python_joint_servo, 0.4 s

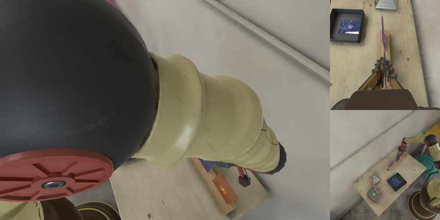R joints -2 56 -13 94 -146 -53 56, 690 152 125, -10 44 -89, 97 23 0, 3. Torso joints 263. Camera 447 -62 724, 18 59 -79, 97 -23 5
arm.servo_j([-0.044, 0.979, -0.221, 1.638, -2.554, -0.918, 0.978])
arm.gripper.move(0.003)
torso.move(0.263)

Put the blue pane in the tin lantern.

arm.servo_j([-0.045, 0.977, -0.222, 1.637, -2.555, -0.919, 0.980])
arm.gripper.move(0.000)
